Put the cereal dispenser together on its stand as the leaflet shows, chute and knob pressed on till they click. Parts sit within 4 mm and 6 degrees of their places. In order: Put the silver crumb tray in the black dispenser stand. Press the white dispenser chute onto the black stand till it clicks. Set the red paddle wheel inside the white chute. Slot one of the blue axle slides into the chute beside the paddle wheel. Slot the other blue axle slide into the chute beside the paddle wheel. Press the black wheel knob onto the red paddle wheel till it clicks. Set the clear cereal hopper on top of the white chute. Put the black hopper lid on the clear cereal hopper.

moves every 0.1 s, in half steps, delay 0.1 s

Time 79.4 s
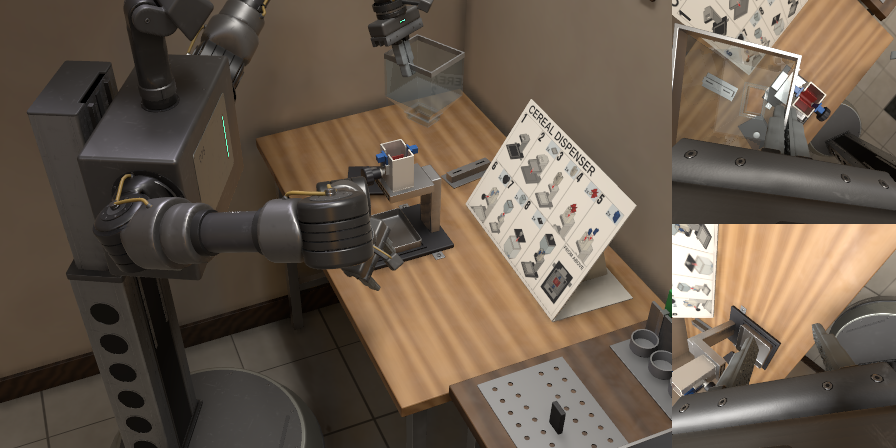C539 R507790568531587539458549424068e488696489 L524734657524594475427500432003e470678723

L420474414500550500500
L426492421500546500500
L446508440499538502500
L467512461499526502500
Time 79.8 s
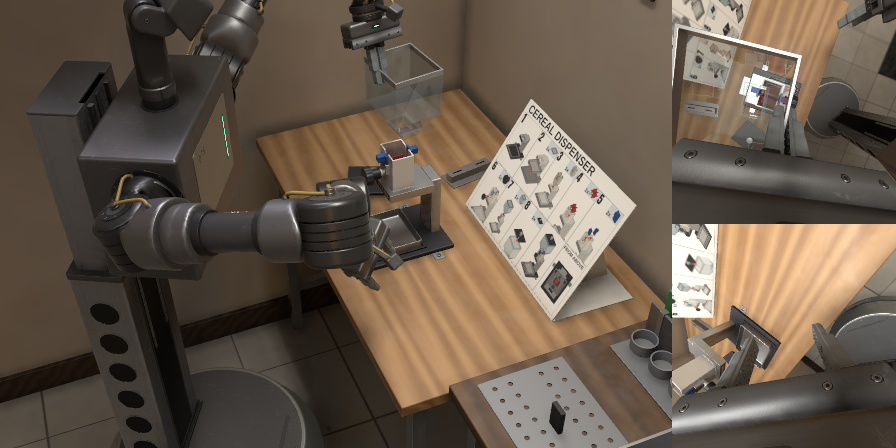C539 R507790568531587539458549424068e488696489 L509730641515594469409501459003e470672719

L484510482
hold
hold
hold
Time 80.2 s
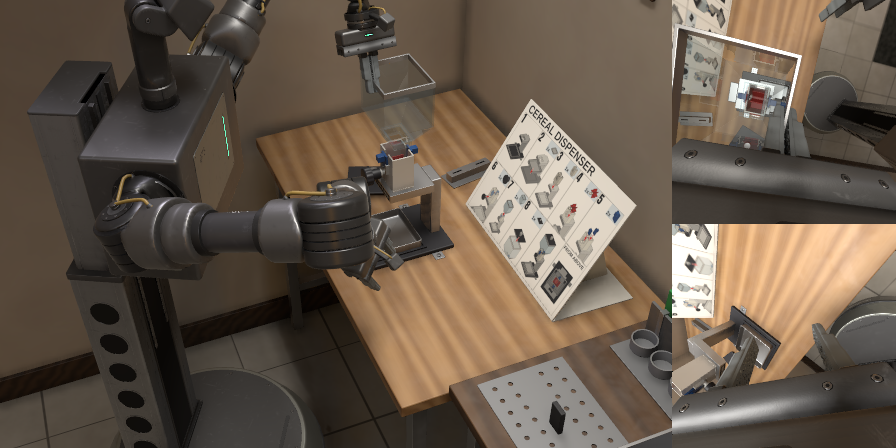C539 R507790568531587539458549424068e488696489 L507732638511594468406500466003e472672718

hold
L501508498501502498500
L499520497499502497500
L498530499
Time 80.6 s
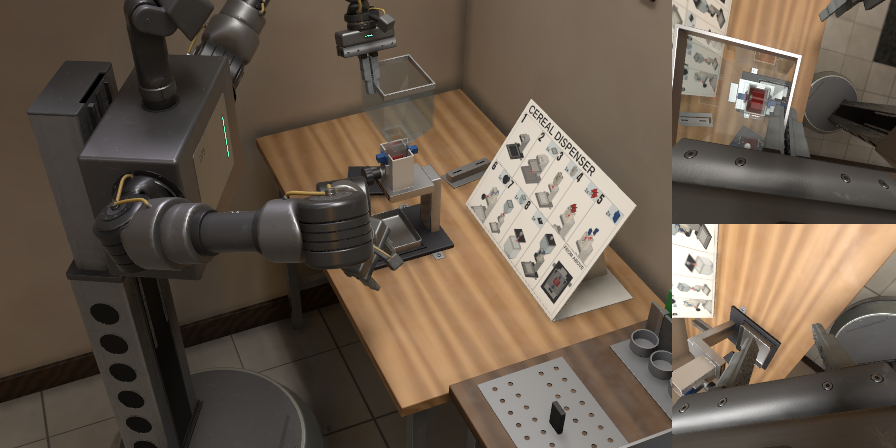C539 R507790568531587539458549424068e488696489 L507733637511594468406500467003e472673718

L500534500
L499534502
L500530500
L500520500
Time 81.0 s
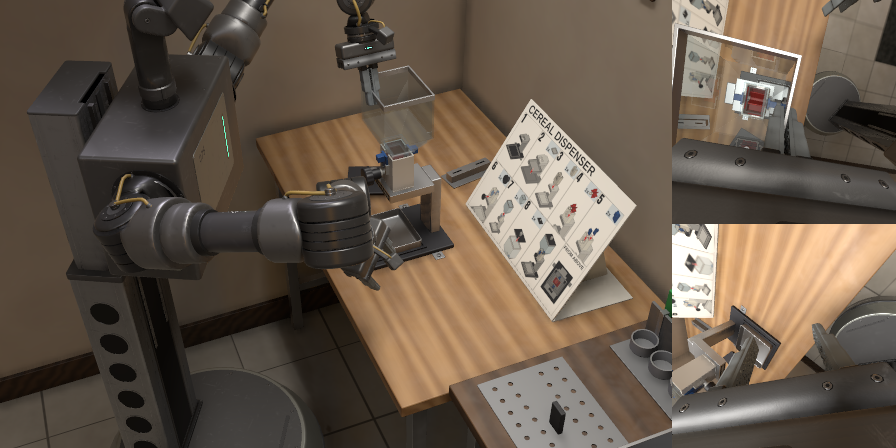C539 R507790568531587539458549424068e488696489 L506740638512594467406500467003e474676719

hold
hold
L500502500502500501535
hold
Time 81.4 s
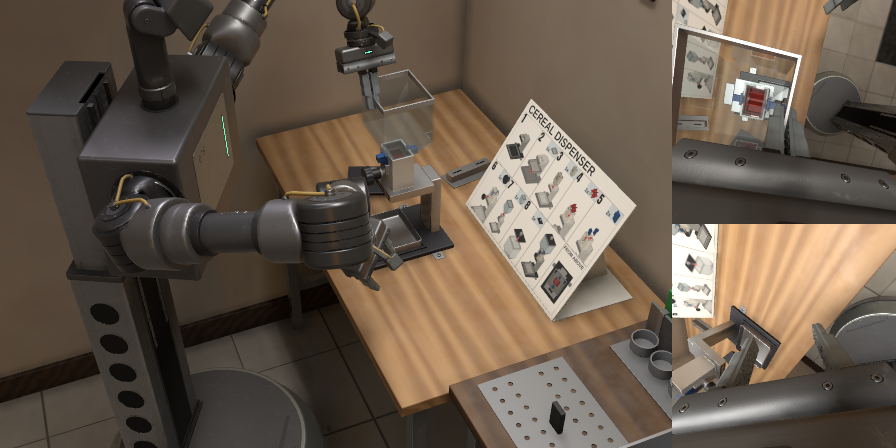C539 R507790568531587539458549424068e488696488 L506742637512594467406500467003e475677719

hold
hold
hold
hold
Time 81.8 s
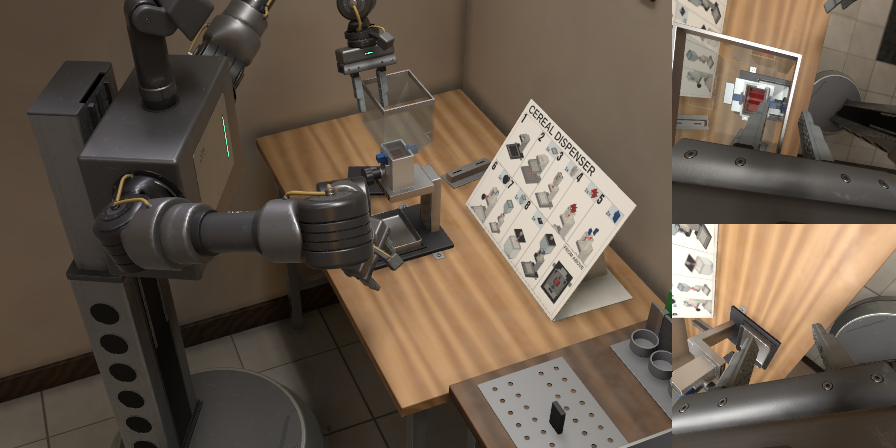C539 R507790568531587539458549424068e488696489 L506742637512594468406500467038e475677719

L500500500
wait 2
L498474505
L495448511
L494428524
L495426540500498500518
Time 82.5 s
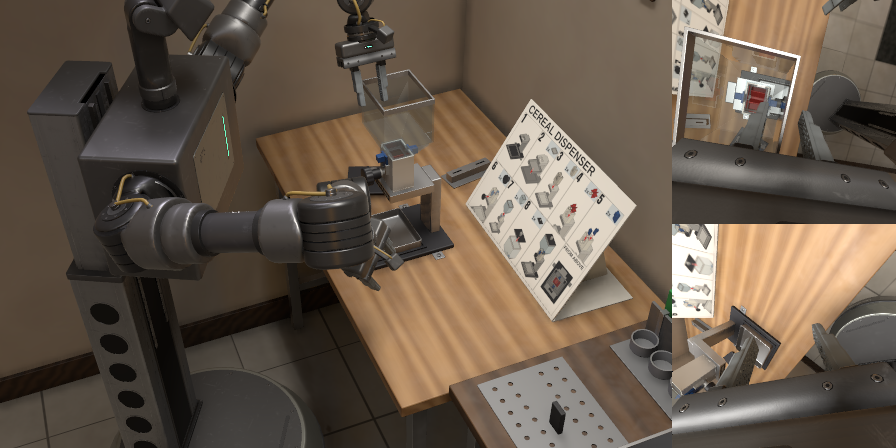C539 R507790568531587539458549424068e488696489 L506737639512594468406500467038e473676719

L504446570
L510478594502500501500e455522541
L513520607504500502500e463542549
L513554602504498502500e473558549
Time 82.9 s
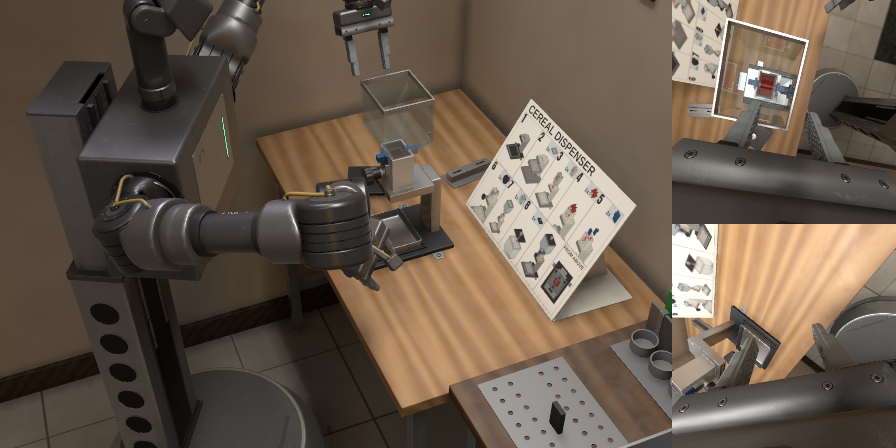C539 R507790568531587539458550424068e488696488 L507726651512594467406500466056e465677725

L511584588e484572545
L508600574504496502500
L507610562505496502500
L505612553507496503500
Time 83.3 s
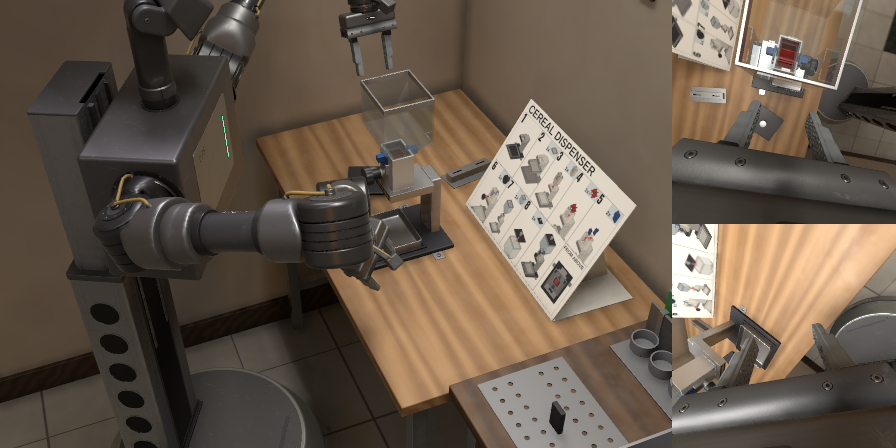C539 R507790568531587539458549424068e488696488 L509741669511594469406500465056e460690735

L501614547507494503500
L502616540507492503500
L499618537508492506500e500546511
L497618536510490507500e501534507
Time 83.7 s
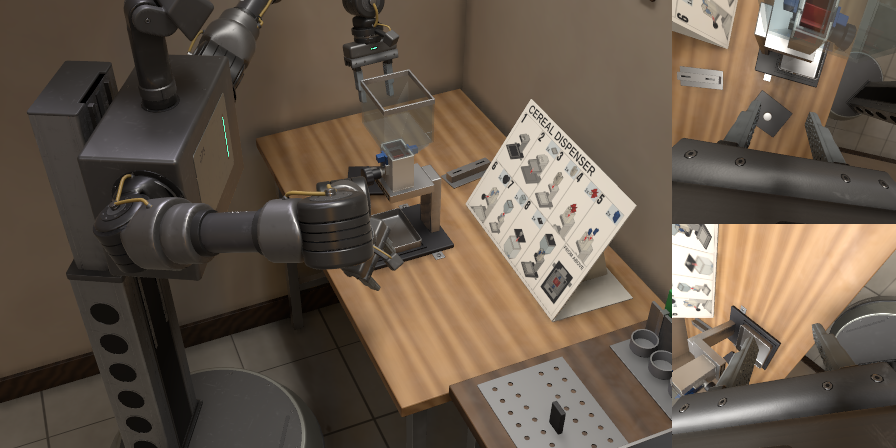C539 R507790568531587539458549424068e488696488 L509764679510596473408499461056e460704740

L494618537515488507500
L492618536516486507500
L491616540518484508500
L491614544520482509500e530536492
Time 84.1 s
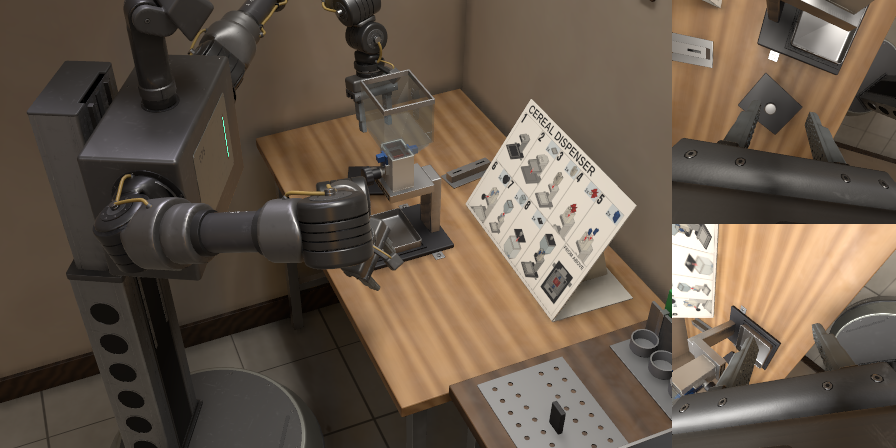C539 R507790568531587539458549424068e488696488 L508788686506598483411497454056e462710740

L489610543520480509500e534540489
L492600538519482506500e531544490
L495576526514488504500
L496550514508494501500
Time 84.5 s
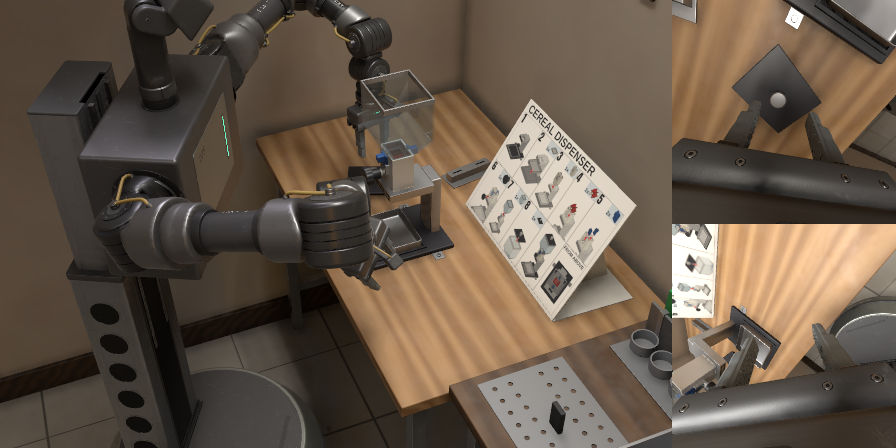C539 R507790568531587539458549424068e488696489 L507810694501600496418499443056e468718738

L498522504
hold
hold
hold
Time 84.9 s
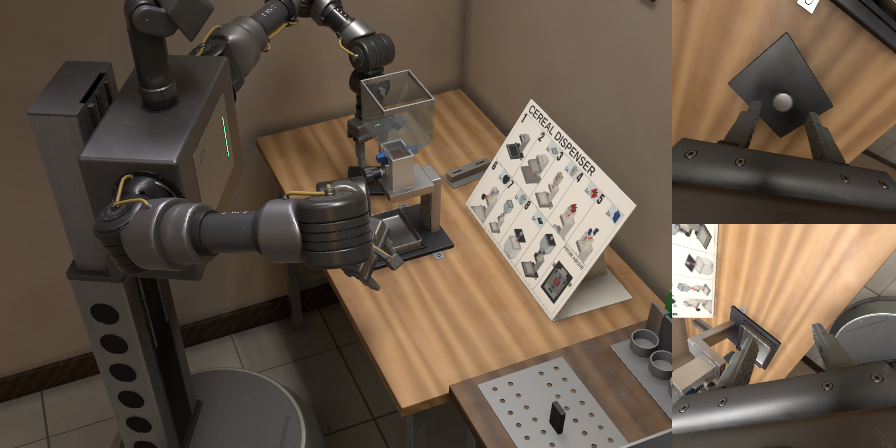C539 R507790568531587539458549424068e488696489 L506817696500600500419500441056e470721737

L502524501
L504548502499500502500e512530497
L502560501
L502552501
